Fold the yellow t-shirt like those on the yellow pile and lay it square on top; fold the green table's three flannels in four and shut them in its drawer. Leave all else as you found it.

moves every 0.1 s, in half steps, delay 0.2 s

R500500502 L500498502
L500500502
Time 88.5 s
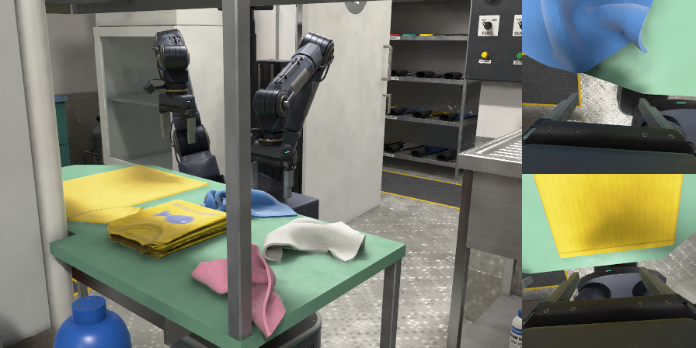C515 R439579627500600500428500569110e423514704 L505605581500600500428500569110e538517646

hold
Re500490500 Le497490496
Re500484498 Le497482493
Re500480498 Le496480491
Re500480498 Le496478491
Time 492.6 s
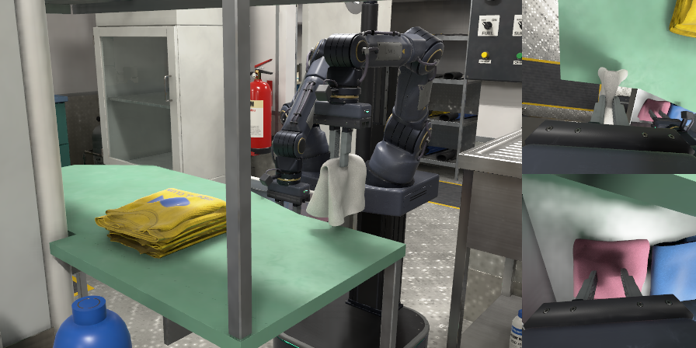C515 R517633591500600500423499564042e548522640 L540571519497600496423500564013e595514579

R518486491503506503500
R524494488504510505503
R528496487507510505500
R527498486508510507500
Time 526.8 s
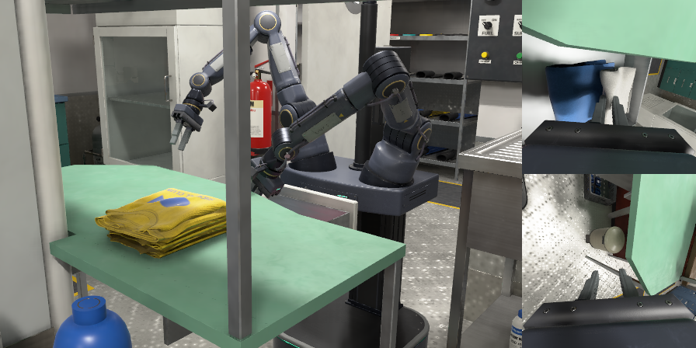C515 R429595681469582452456443431036e504499734 L490623616457581539440441555011e577529573

L517514483506500508500
L517518486506500508500
L516516487506500508500
L514514489505500506500
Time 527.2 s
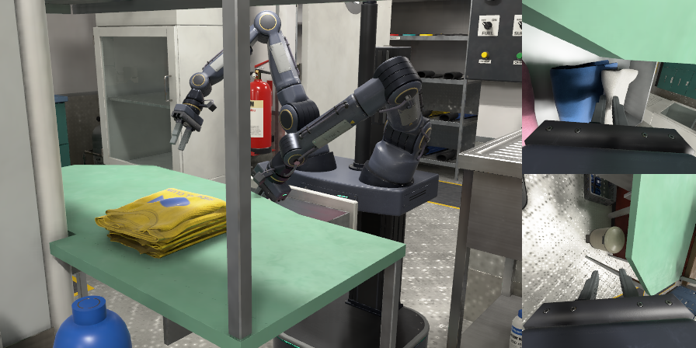C515 R429595681469582452456443431036e504499734 L494625611454578542443437553011e583535568

L511510491504500505500
hold
hold
hold
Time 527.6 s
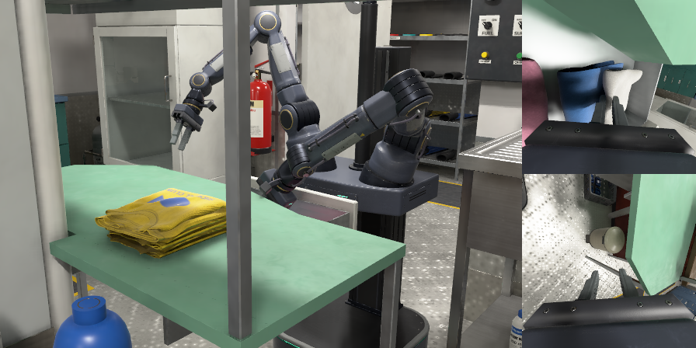C515 R429595681469582452456443431036e504499734 L497628609451574545445433551011e587539564

L501498502500500500504
L500496503500500500510
L498492504500500500507
L497492505500500500519
L497492505
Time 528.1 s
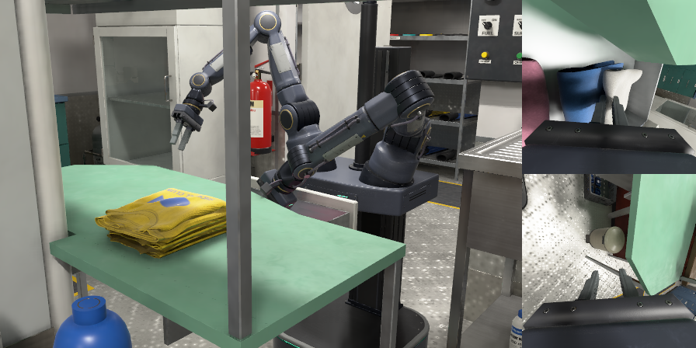C515 R429595681469582452456443431036e504499734 L496628609451574545445433551019e586539564

L497492505500500500515
L498492504
L498494504
hold
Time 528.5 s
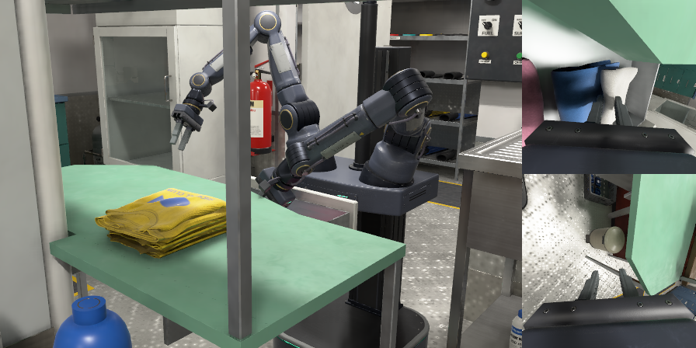C515 R429595681469582452456443431036e504499734 L495627610451574545445433550028e586538565

hold
hold
L511492491
L522482482499500498503e527492496
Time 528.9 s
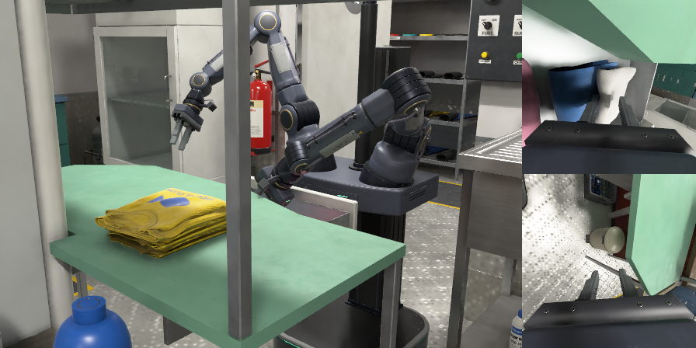C515 R429595681469582452456443431036e504499734 L495626611451574545445433550036e585538565

L531472475496498495500e535476502
L537466470494498492500
L540458470490500488500
L538452474486500483500
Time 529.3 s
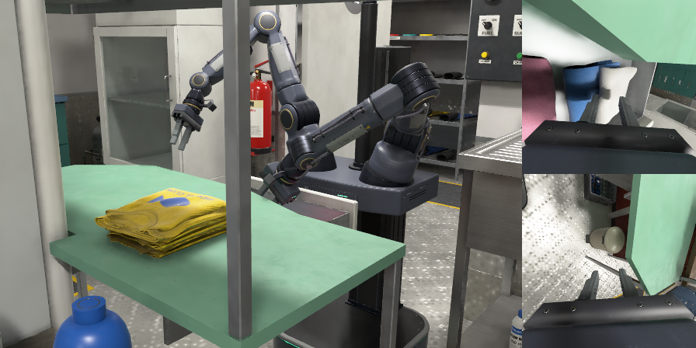C515 R429595681469582452456443431036e504499734 L501621605453577542443436552039e592532566

L538448477482500481500
L538450477482500481500
L538448477484500480500
L538446477484500480500
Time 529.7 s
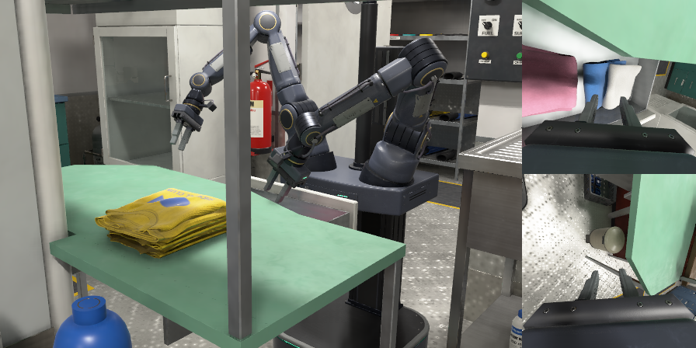C515 R429595681469582452456443431036e504499734 L509610599463587532435451558039e597518575

L536448481483502483500
L534452485485502484500
L530462489489500486500
L522474492492500491500
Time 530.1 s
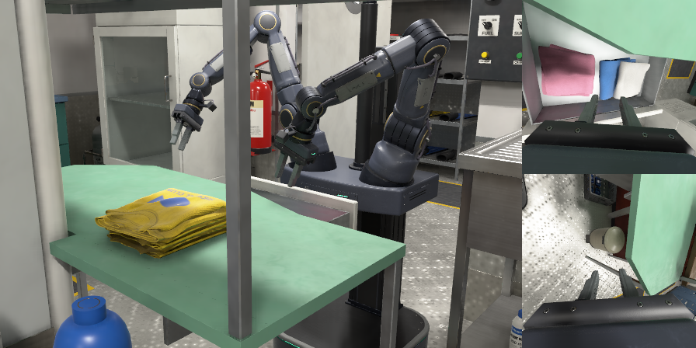C515 R429595681469582452456443431036e504499734 L516600595475594522431466563039e600510583

L512486496496500495500
hold
hold
hold
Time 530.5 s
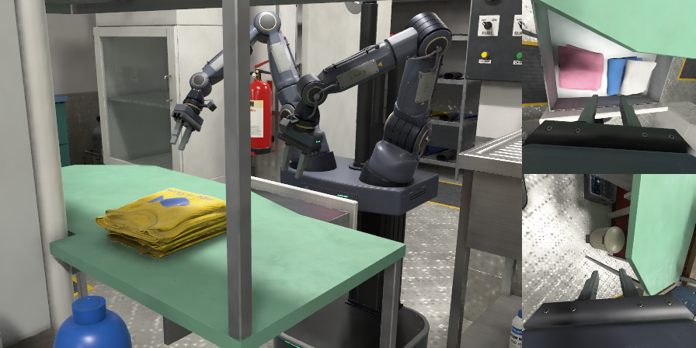C515 R429595681469582452456443431036e504499734 L519595594480596518429473565039e602506587

L501498502
hold
B497500500
B487500500
B473500500
B460500500
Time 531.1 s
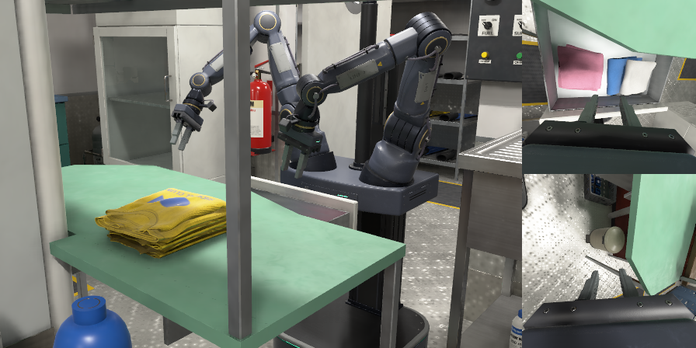C515 R429595681469582452456443431036e506499735 L519595594480596518429473565039e603506589

R507496505 B450500500
B444500500
B441500500
B442500500
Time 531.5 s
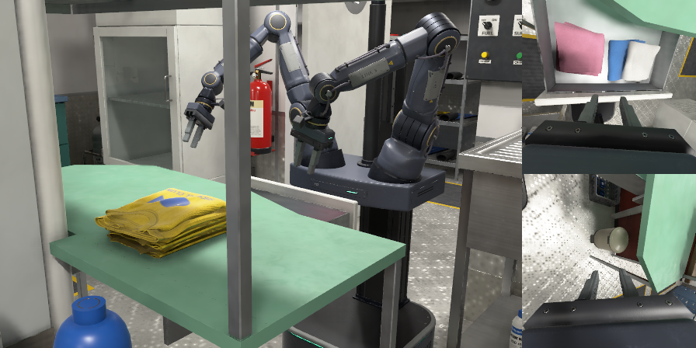C515 R440595693469582452456443431036e516499746 L530595606480596518429473565039e613506600

B447500500
B455500500
B465500500
B478500500
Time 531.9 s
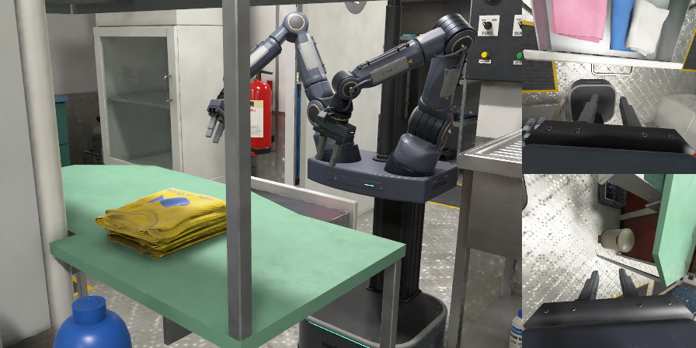C515 R457595712469582452456442431036e532499765 L547595625480596518429473565039e629506618

hold
hold
R507504487498500501500 L501500494 B500500500
R520504481495500504500 L506494495499500498500
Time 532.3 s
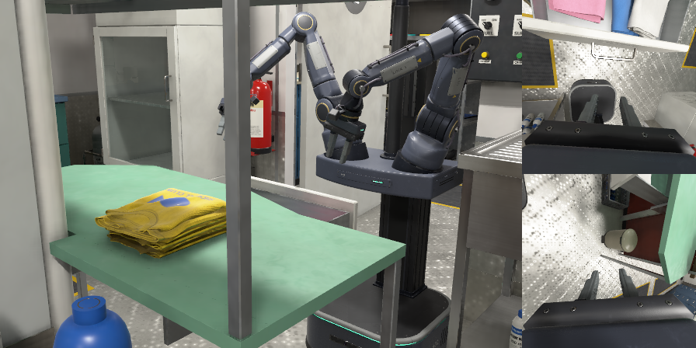C515 R464595720469582452456442431036e539499772 L554595633480596518429473565039e636506626

R530504473494498505500 L511490494
R533510465491498505500 L511492491497500497504
R542514453489498506500e492512525 L510492487497500497500
R547514447488498507500e486522540 L510488487497500497507
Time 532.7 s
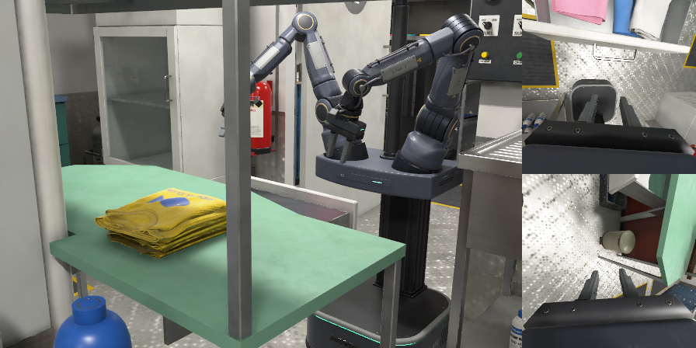C515 R468597714467579449458439433036e539499773 L555594631481597517428475565039e637506627

R553516442486498509500e474532544 L514486486496500495500
R560518434484498508500e461538537 L516486482495500497510
R563518428484496508500e448538522 L515486480495500497500
R563520428484496508500e437538502 L515486480496500495500
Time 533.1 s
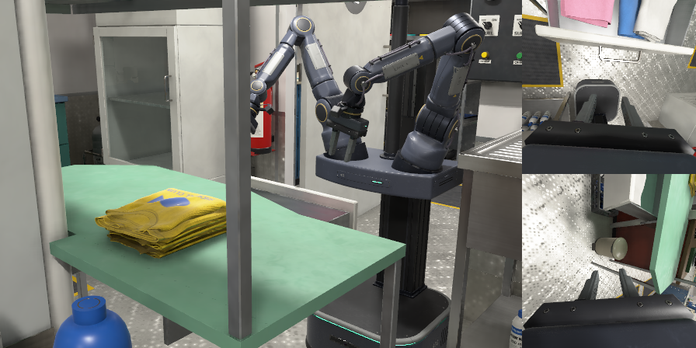C515 R478601702463572441463430439036e534505782 L557592628484598515428479566049e639505628

R562518427482496509500e426542488 L515486480496500495500
R561518430485498510500e411552477 L515484480496500495505
R563518431485498510500e403560457 L516484482495500494500
R563520431484496508500e395576441 L516486482495500494503
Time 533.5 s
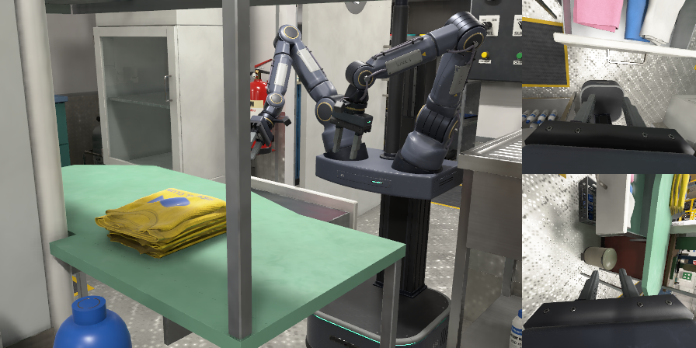C515 R491605685461561431469421447036e517515780 L560589623487599511427483566054e640504629

R561522432484496508500e396586419 L515486480496500495500
R564526433485496510500e400600396 L515484480496500495503
R562532434486496509500e419604375 L516486482496500495500
R565536437485496507500e436608367 L516484482496500495503
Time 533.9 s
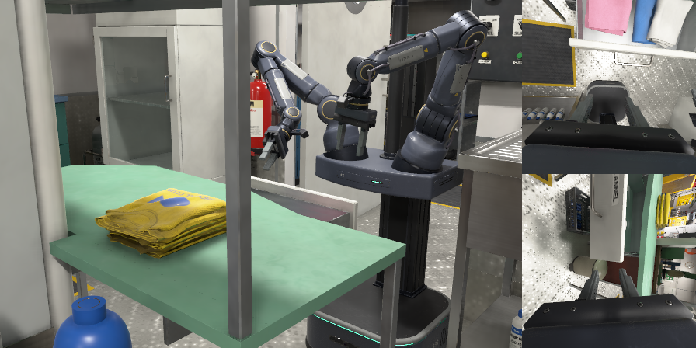C515 R503609672459551424475414455036e500528769 L562586619491599508427487567057e641503629

R563534438485496507500e458612369 L515484480496500495500
R563534438486498509500e482602357 L515486480496500495500
R562536440486496509500e503592364 L515486483495500497500
R560534441485496507500e515590385 L515486483495500497505
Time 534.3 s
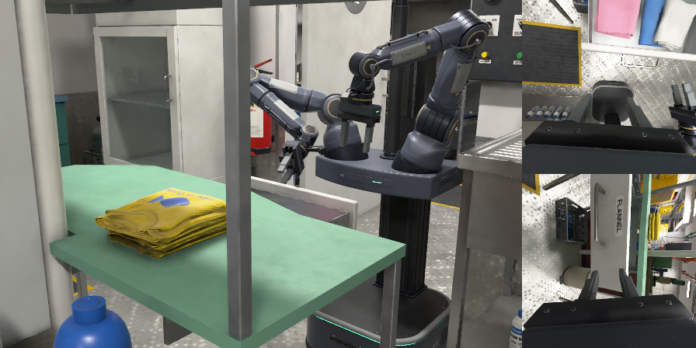C515 R518618656459539418482408466036e485557733 L565583614495600505426492567063e642503630

R554532446485498507500e521588408 L513486484496500495500e500500500
R545528451487498506500e526574427 L513488484496500495500
R530522458488504507500e528562439 L511490488497500497500
R521516462488508507500e530558448 L508490491497500497500
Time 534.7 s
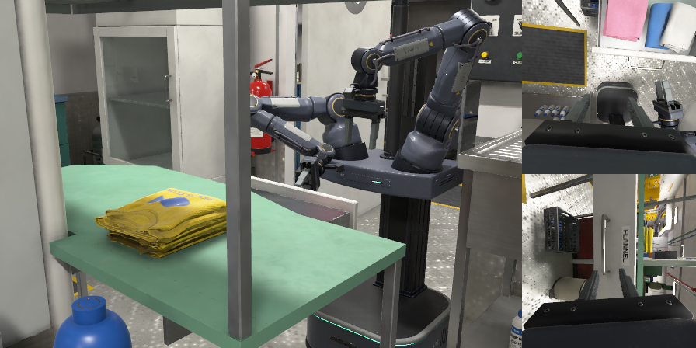C515 R530626643459527413488404475036e489575712 L568580610498600502426497567068e643502631

R514512470491508505500 L507492492
R509506480493506503500 L505492496499500498503
R506504488496504501500
hold
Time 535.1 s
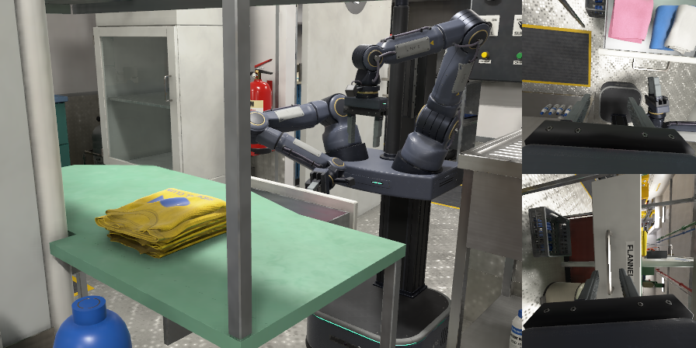C515 R534629635454519413492402483036e494585702 L570578608500600501426499567068e643503631

hold
hold
hold
hold
hold
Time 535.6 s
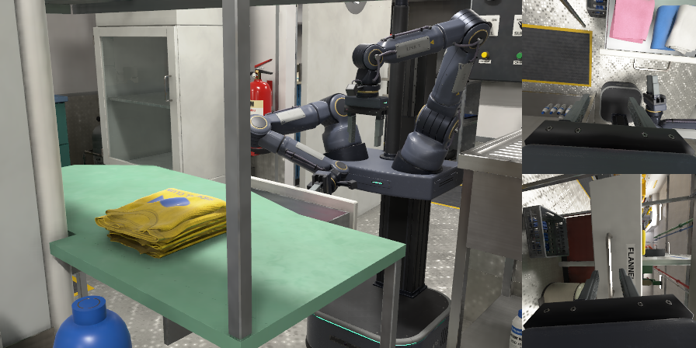C515 R535630634453518414491402485036e495585702 L570578608500600501426500567071e643503631

hold
R500500503
R498500504 L500500503
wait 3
R498500494
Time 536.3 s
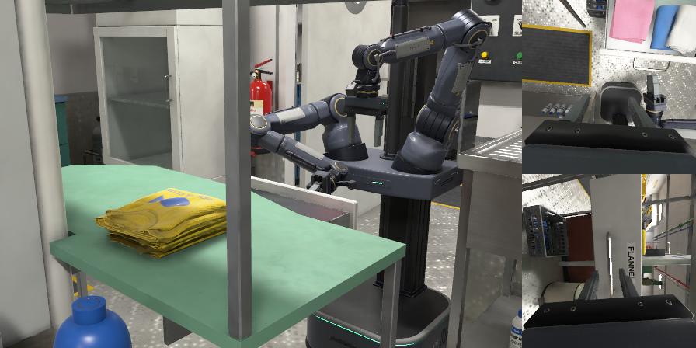C515 R534630634453518414491402485036e494585702 L570578608500600501426500567071e643503631

R496500488498500501497
R492500484497500503500 L501498502
R491502479
R490502478497500500500
